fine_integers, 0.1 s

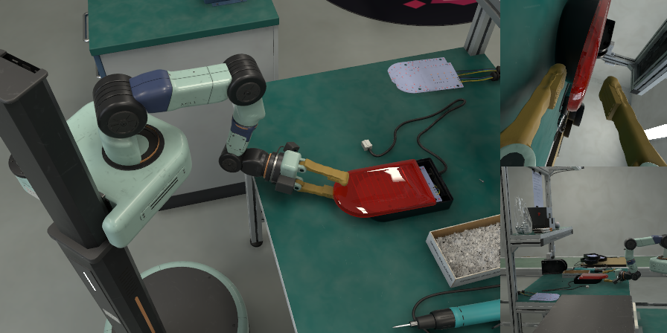R 270 -333 47, 29 -95 -14, 3 -13 99, 40. Camera -340 -560 908, 51 37 -78, 54 -84 -4
27023,-33285,4709,16967,2510,2282,3963

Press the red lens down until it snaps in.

26374,-31238,4986,17076,2219,2395,3963
